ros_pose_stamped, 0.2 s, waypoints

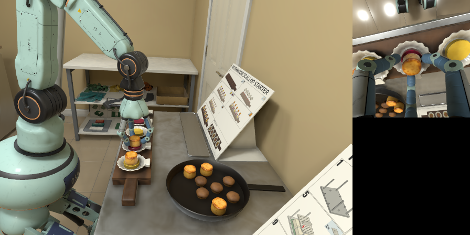R 283 -61 67, 0 0 -100, 63 78 0, 45, tips 0 -31 147, 27 15 147, -27 15 147. Base. Camera 385 -740 466, 5 91 -42, 100 -2 7
pose: {position: {x: 0.2832, y: -0.0606, z: 0.0670}, orientation: {x: 0.331, y: 0.943, z: 0.001, w: 0.001}}
gripper: {position: 0.0454}
thumb: {thumb_x: 0.0000, thumb_y: -0.0307, thumb_z: 0.1467}
index: {index_x: 0.0266, index_y: 0.0154, index_z: 0.1469}
middle: {middle_x: -0.0267, middle_y: 0.0153, middle_z: 0.1466}
base: {forward: 0.0000, left: 0.0000, turn_left: 0.000}

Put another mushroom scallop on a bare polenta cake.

pose: {position: {x: 0.2832, y: -0.0606, z: 0.0759}, orientation: {x: 0.333, y: 0.943, z: 0.001, w: 0.001}}
gripper: {position: 0.0468}
thumb: {thumb_x: 0.0000, thumb_y: -0.0313, thumb_z: 0.1467}
index: {index_x: 0.0276, index_y: 0.0164, index_z: 0.1469}
middle: {middle_x: -0.0277, middle_y: 0.0163, middle_z: 0.1466}
base: {forward: -0.0003, left: 0.0003, turn_left: 0.000}
